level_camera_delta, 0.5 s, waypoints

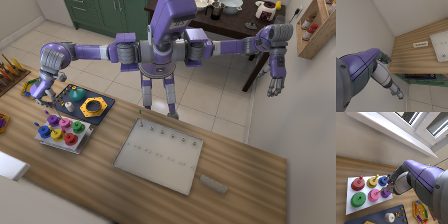R -503 680 492, 0 100 0, -81 0 -59, 4, tips 15 35 125, 24 56 126, 7 52 126, -10 40 63. L 486 591 573, 0 100 0, -15 0 99, 96, tips 15 12 123, 21 -106 124, 4 -106 125, -13 -107 122. Base. Camera 944, 4 83 56, 100 -5 0

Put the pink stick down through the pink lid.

R496566497500500500496t500504499i499498499m500499499r500500500 L500500500500500500500 B500500500
